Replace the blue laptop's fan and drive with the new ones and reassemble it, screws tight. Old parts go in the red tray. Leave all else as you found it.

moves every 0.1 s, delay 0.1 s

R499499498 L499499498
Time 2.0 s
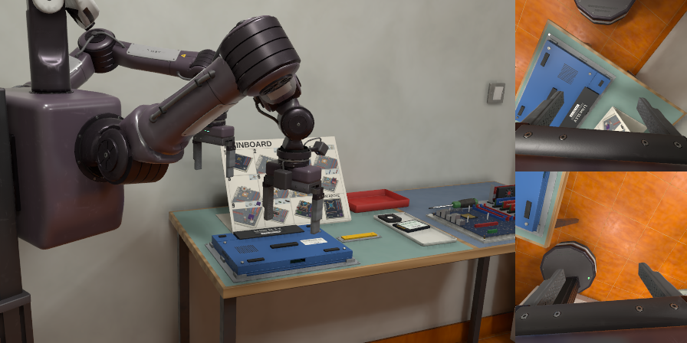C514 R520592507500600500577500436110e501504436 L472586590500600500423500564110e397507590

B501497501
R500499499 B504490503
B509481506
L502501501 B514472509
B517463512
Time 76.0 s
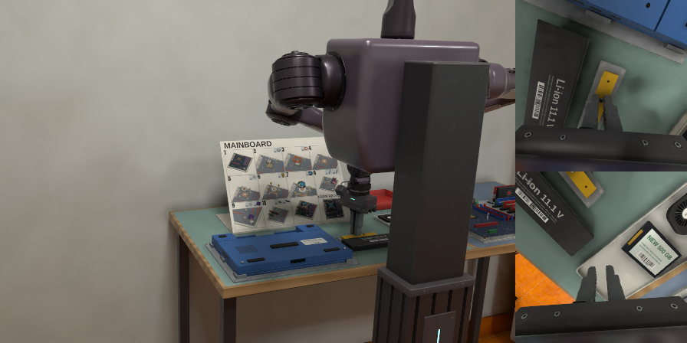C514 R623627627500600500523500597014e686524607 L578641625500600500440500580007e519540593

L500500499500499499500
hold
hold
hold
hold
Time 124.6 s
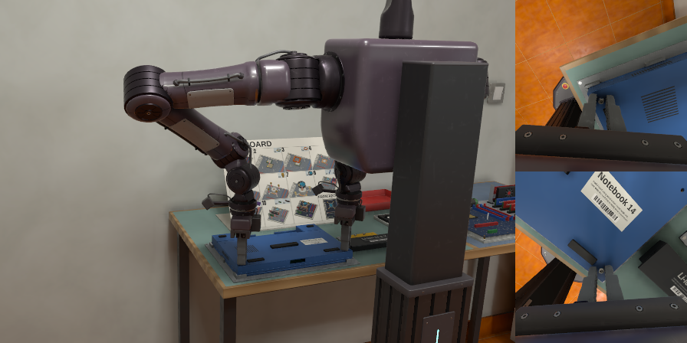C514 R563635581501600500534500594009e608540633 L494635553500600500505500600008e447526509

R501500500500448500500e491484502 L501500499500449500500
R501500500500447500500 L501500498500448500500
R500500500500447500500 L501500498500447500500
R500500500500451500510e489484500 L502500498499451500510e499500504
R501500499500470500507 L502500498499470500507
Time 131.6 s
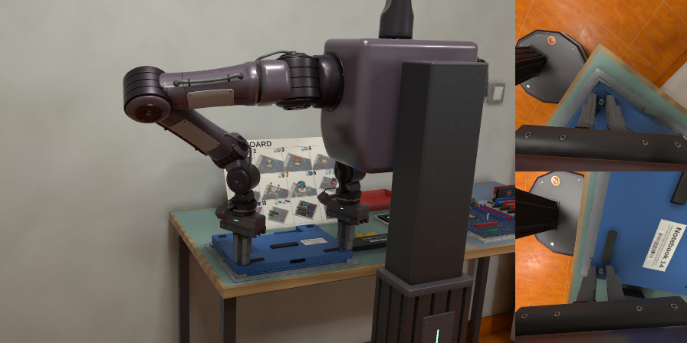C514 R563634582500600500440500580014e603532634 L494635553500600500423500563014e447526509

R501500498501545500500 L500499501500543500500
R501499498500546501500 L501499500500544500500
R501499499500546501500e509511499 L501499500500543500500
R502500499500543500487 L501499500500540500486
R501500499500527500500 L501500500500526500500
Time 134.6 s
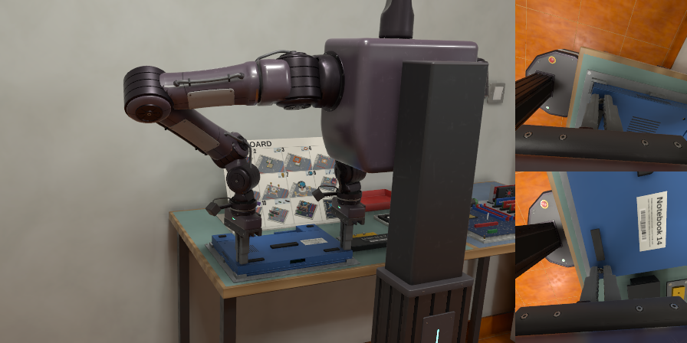C514 R563634582500600500463500593007e605536634 L494635553500600500440500580007e447526509

R500499499500473500507 L502500499500475500507
hold
R501500499500500501500 L501500499
R501500499500504501500 L501499499500504500500
R502500499500520500500 L501499499500519500500e498497502
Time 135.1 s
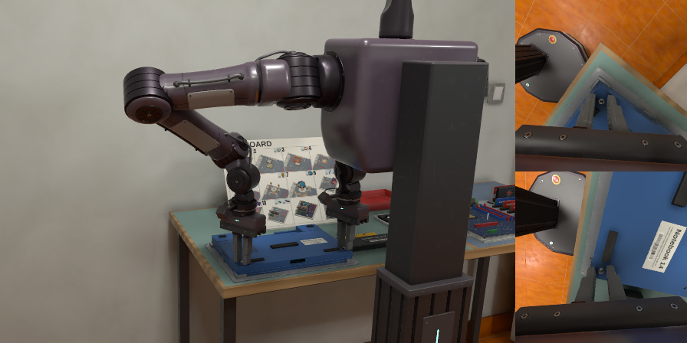C514 R563634582500600500435500576014e603532634 L494635553500600499419501559017e448527508

R502499499500538500500 L501499500501535500500
R502500499500545500500e507511499 L501499501501543500500
R501500499500546500500 L501499500500544500500
R501500499500546500500 L501500500500544501500
R501499499500543500486 L501500500500541501486
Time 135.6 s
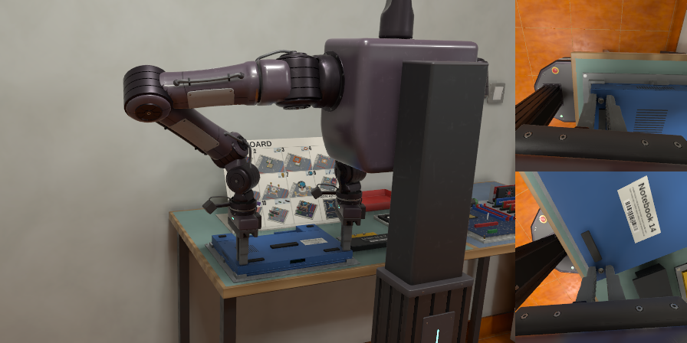C514 R563634581500600500504500600014e606537634 L494635553500600500476500597014e447526509

R501499499501527500500 L501499500500525500500
R501500500501507500500 L501499499500506500500
R500500500500482500500e496492502 L500499499500483500500
R501500500500462500500 L501499499500464500500
R501500500500454501500 L501499499500456500500
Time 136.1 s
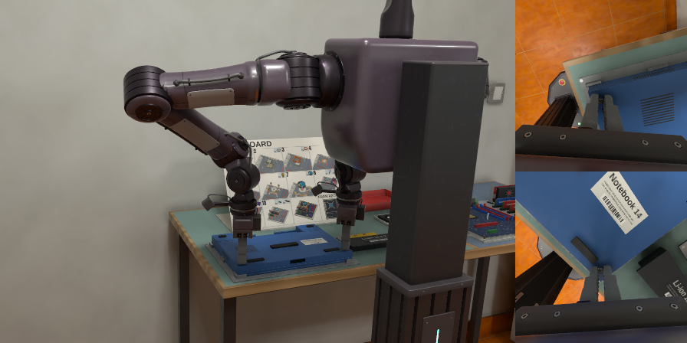C514 R563634581500600500516500599007e608539633 L494635553500600500488500599008e447526509

R501500500500453500500e493486502 L501499499500455500500e500499502
R501500500500453500500 L501499499500455500500
R500500500500456500500 L501499499500459500500
R501498499500473500500 L501498498500475500500
R501497499500491500500 L501497499
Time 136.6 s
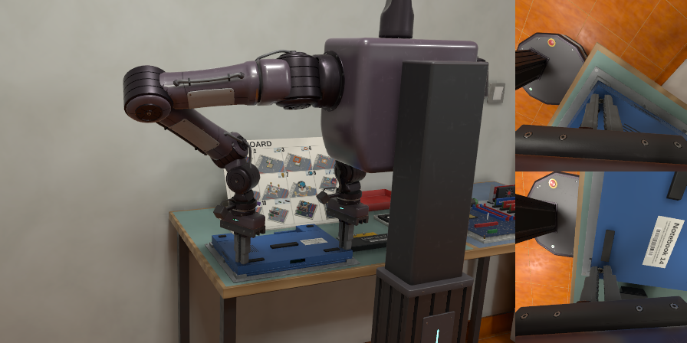C514 R563634582500600500437500578007e603533634 L494634553500600500420500560007e448526508

hold
hold
hold
R502490501 L502491500
R505483505e506485504 L504485502
R514486519500502500500 L512486513500502501500
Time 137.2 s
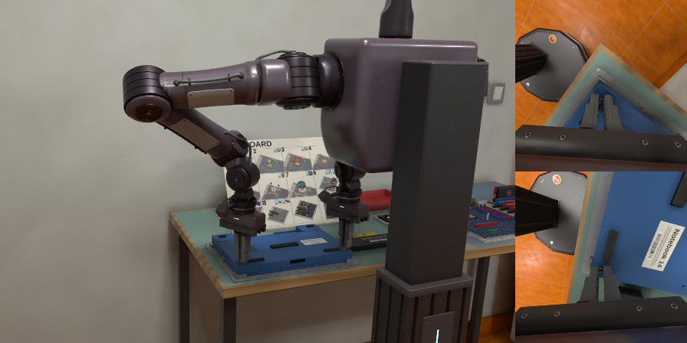C514 R563631582500600500435500576007e604528635 L494631553501600500419500558007e448525507

R523493534500504500500 L521491525500504501500
R529498543500504500500 L528496533499506500500e502507563
R531500545500504500500 L531498537499507500500e507507566
R530500544500504500500 L530499536500507500500e513508559
R529499542500504500500 L530499534501506500500e516506553
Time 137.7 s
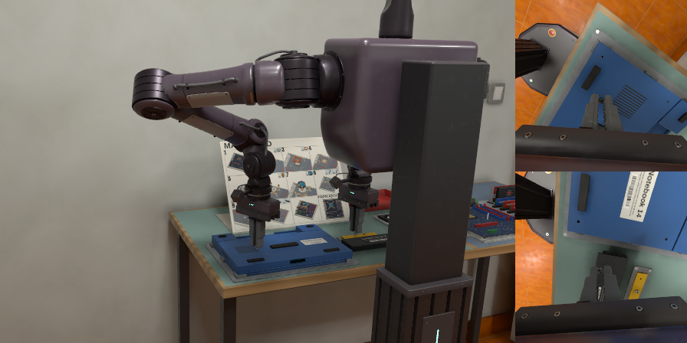C514 R574628601500600500439500579007e625522638 L504628568500600499424500565007e448528532

R529499542501504500500 L530499534501506500500e521505551
R529500542501504500500e545500488 L530499536500507500500e524505548
R526504539500504500500 L530500536500507500500e526504543
R523509532500504500500 L530500536501506500500
R513512519 L527499533501506500500
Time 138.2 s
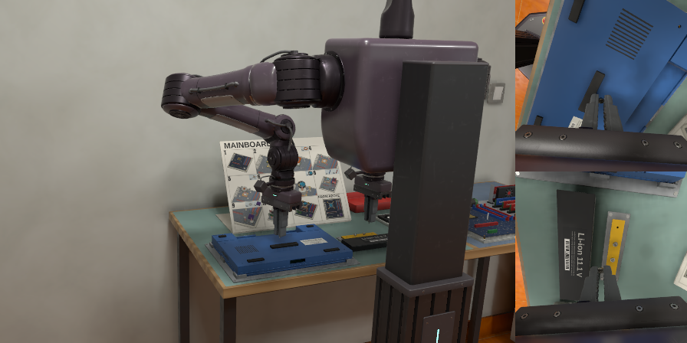C514 R589629625500600500446500584007e650519634 L520628589500600500433500574007e459531560

R504514505 L523499528500505500500
R500509499 L517499520500504500500
L510500512
L504499505501501499500
R499499498 L501499500
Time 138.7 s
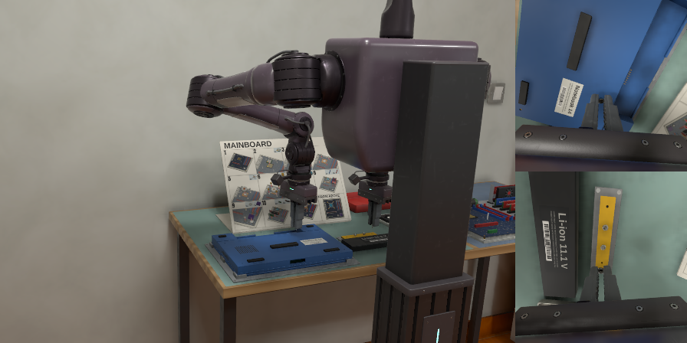C514 R592634630500600500447500585007e652521633 L531628604500600500439500579007e470533574

hold
R499500499
hold
L500500499
R499499499 L499500499
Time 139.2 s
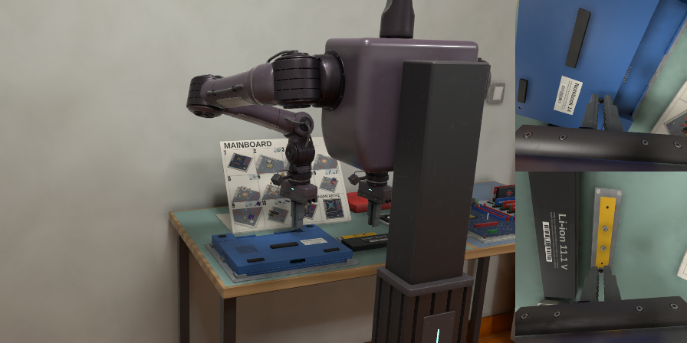C514 R592635630500600500447500585007e652521633 L531628604500600500440500580007e470533573

hold
R499499499
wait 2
R500504499
R500508500e500509500
R501508500e500511499
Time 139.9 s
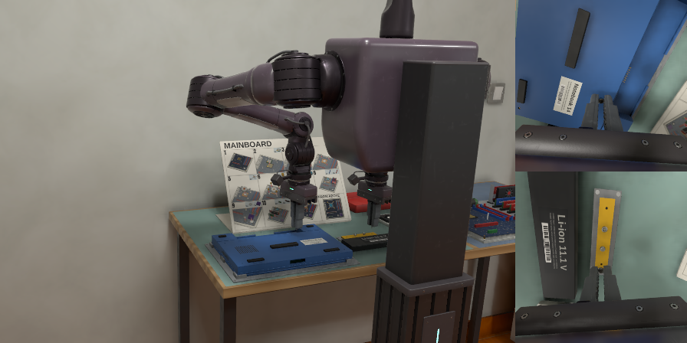C514 R592635630500600500447500585007e651522634 L531628604500600500440500580007e470533573

R501507500e502509499
R500505500e500508499
R500504499
R499504499
R499503499
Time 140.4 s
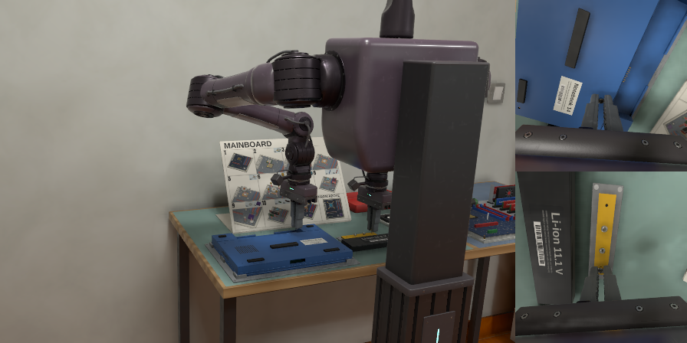C514 R592639631500600500447500585007e652526633 L531628604500600500440500580007e470533573

R500502499
hold
hold
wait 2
R500500499500500500510
R500501499500499500507
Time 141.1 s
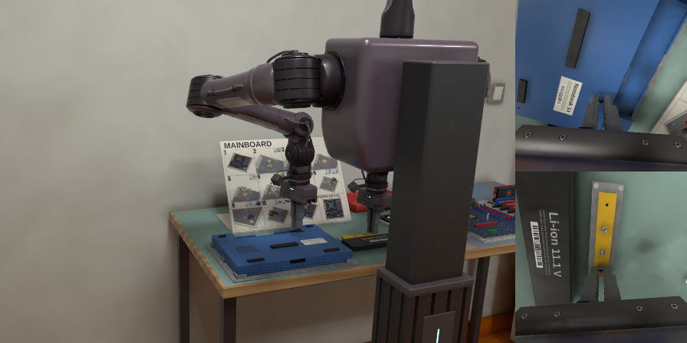C514 R592641631500600500447500585007e652527633 L531628604500600500440500580007e470533573

hold
hold
L501500499
L507500502
L516499505e518493516
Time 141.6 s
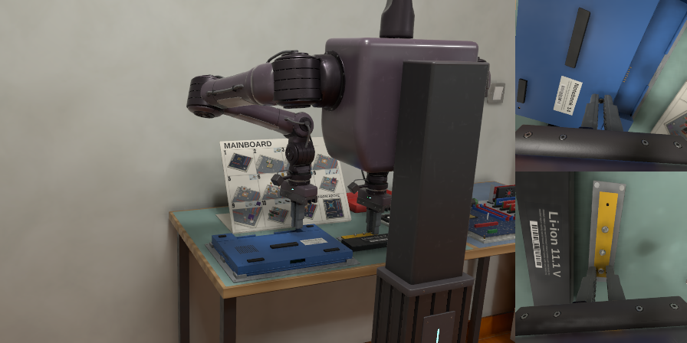C514 R592641631500600500446500584014e652527633 L532629605500600500440500580007e471533574

L528499510e529490524
R500497499 L537499515e536497525
R500490499 L542499517
R502481499 L544499518500500500500
R510471497500501500500 L545499518
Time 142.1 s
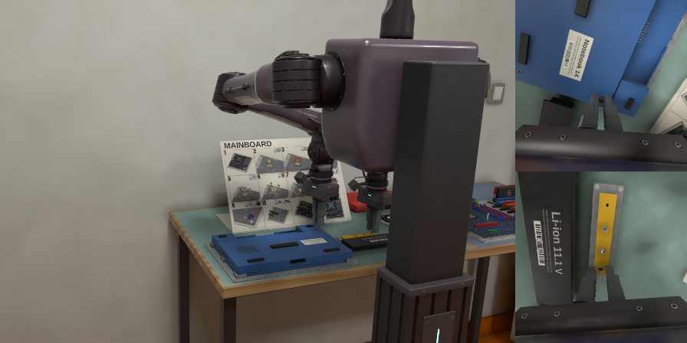C514 R592638631500600500446500584014e652526633 L550629613500600500440500580007e485531585

R520466495500503500500 L544500517
R534476492500506500500e537486479 L539504515
R545489490500508500500 L531509511
R547497490500509500500e545503462 L517513506
R543499491500508499500e538507462 L504513501
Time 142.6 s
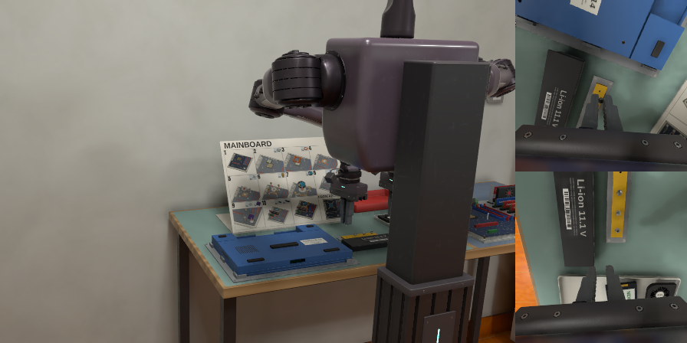C514 R610626629499600500455499589014e671519623 L571632622500600499440500580007e508535593

R533499492500506499500e527503469 L498508499
R520499495500503500500
R509499498 L498500499
R502500499500501499500
hold
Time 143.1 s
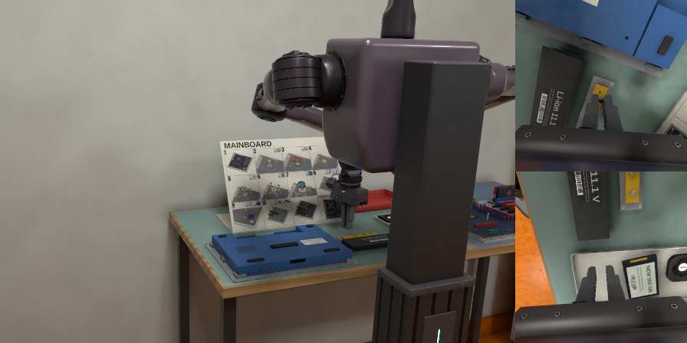C514 R623626627499600500462500593014e685521608 L571635623500600500439500580007e510537592

R500499499500500500500 L500499499
R500499498
hold
hold
hold
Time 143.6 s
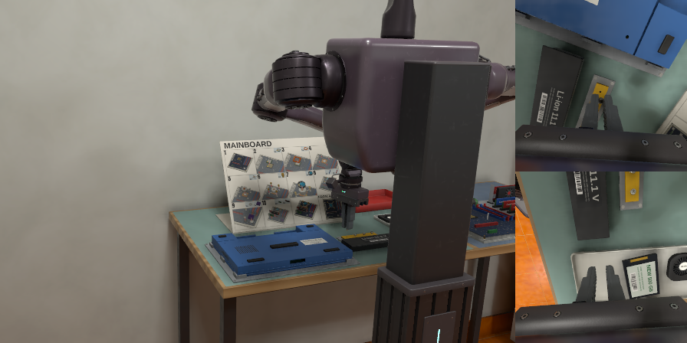C514 R623627627500600500463500593014e685521609 L571635623500600500440500580007e510537592

L499499499
hold
L499499498
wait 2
L499499499
L499501499
L499505498
L500508497
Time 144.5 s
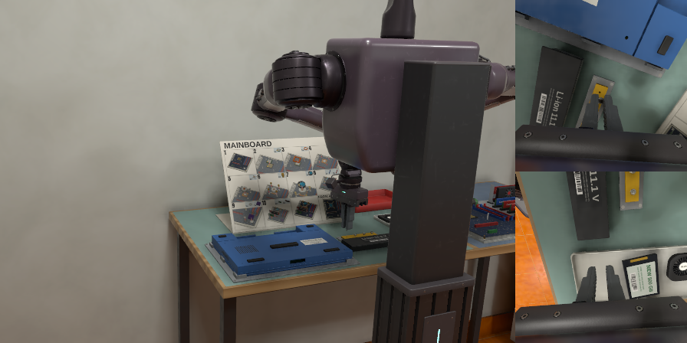C514 R623627627500600500463500593014e685521609 L570635623500600500439500580007e510537592

L500508497
L500506498
L500505499
L499504499
L499504499
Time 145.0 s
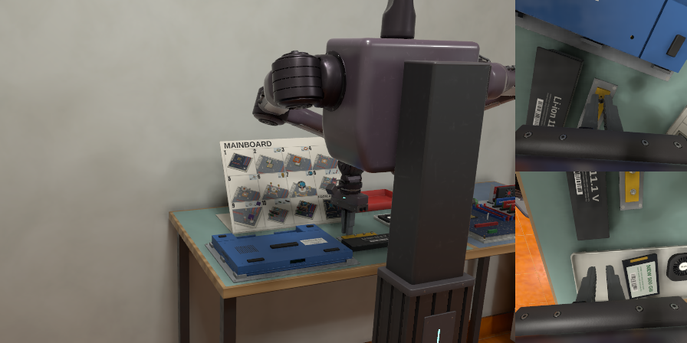C514 R623627627500600500463500593014e685521609 L571639622500600500440500580007e511540592

hold
hold
hold
L499501499
L499502499500500500510
L499501499500500500507
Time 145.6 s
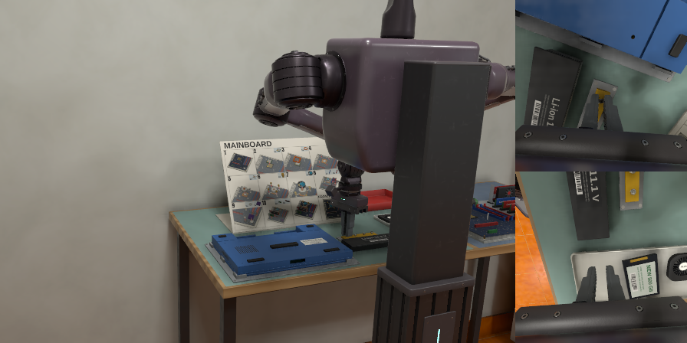C514 R623627627500600500463500593014e685521609 L571641622500600500440500580007e511540592

L500500499500499500500
hold
hold
hold
hold
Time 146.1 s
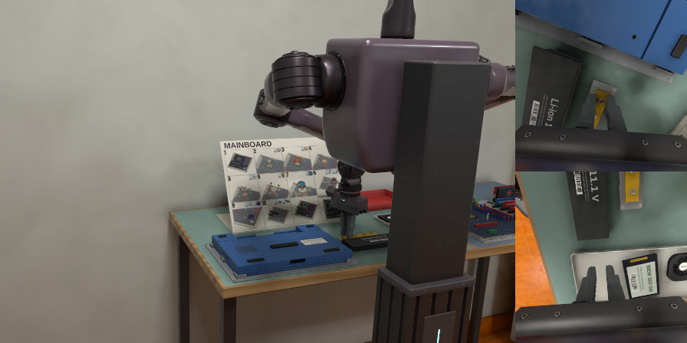C514 R623627627500600500463500593014e685521609 L571641622500600500439500579014e511541592

hold
R498499499500500500520 L499497498
R492498496 L499489498e499492502
R483497493 L497480498e495487503
R470498488 L489471495e485484502
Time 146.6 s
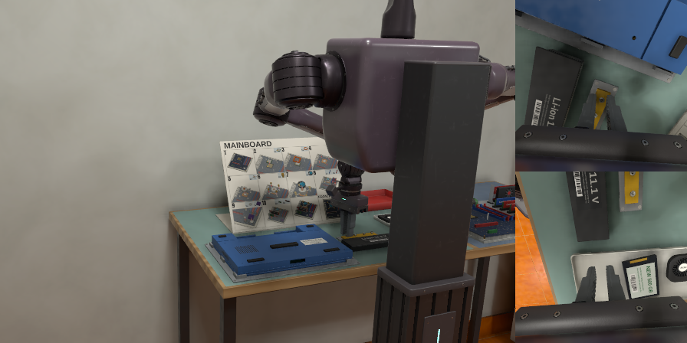C514 R622626626500600500463500593022e684521610 L571639622500600500439500579014e511539592

R459499484 L479467491500501500500
R453499482 L465476486500503500500
R451499481 L455489482500503500500
R451499480e450507533 L451497480500503500500
R452499480e446505529 L451499479500504500500
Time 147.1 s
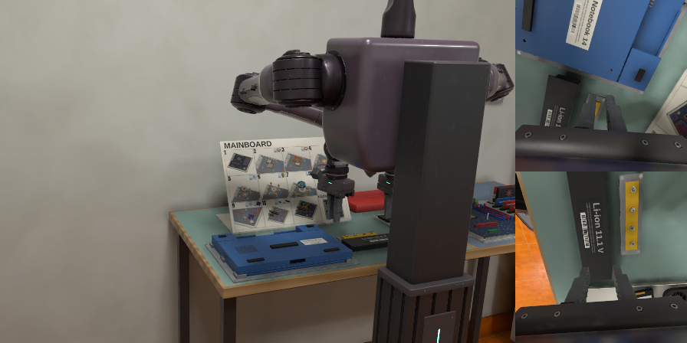C514 R600626617500600500463500593034e665523627 L556627616500600500441500581014e493532589

R452499480 L452500479500504500500
R452499481 L452500480500503500500e460491475
R452499481 L451500479499503500500e461491471
R451499481 L451499479499503500500e462491467
R451499481e443506502 L451499480500503500500e466490464
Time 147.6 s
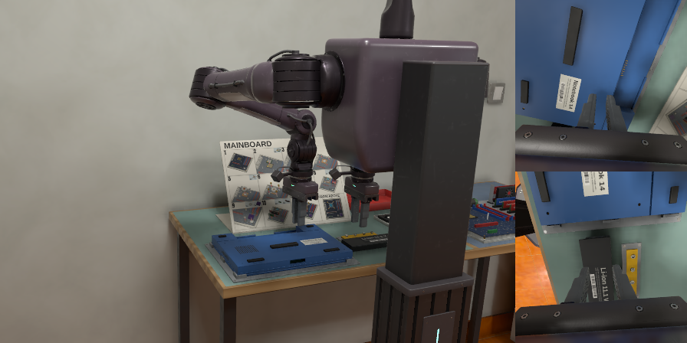C514 R573626606500600500463500593034e633528637 L530627604500600500447500585014e469528574

R452500480e442497498 L451500480500504501500
R452500480e443496493 L452500480500504500500
R453499481e448502488 L452500480500503500500
R453499481e453505485 L452499480500503501500
R453499482 L453499481500503501500
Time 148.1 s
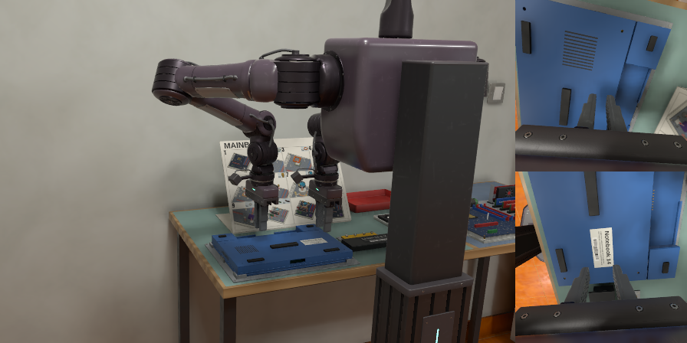C514 R546626594500600500463500593034e601529634 L502627592500600500453500588014e452522550

R456499483 L453499481500503500500
R460499484 L453499480500503500500
R471499488 L453499480500503501500
R482499492 L453499481500503501500
R492500497 L456499482500503500500
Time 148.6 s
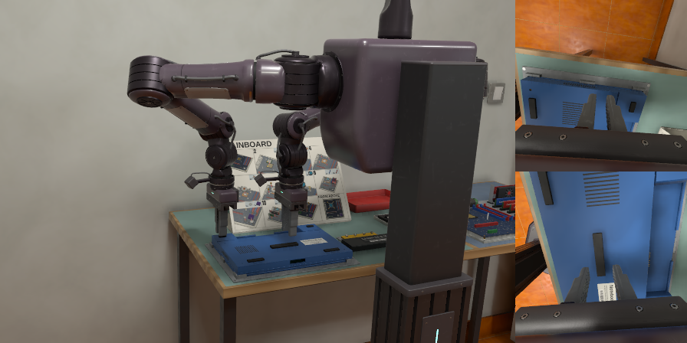C514 R523626585501600500463500593034e581531622 L475627580500600500458500591014e446521523

L460499483500503500500
L470499487499503501500
L481499492
L491499496
hold
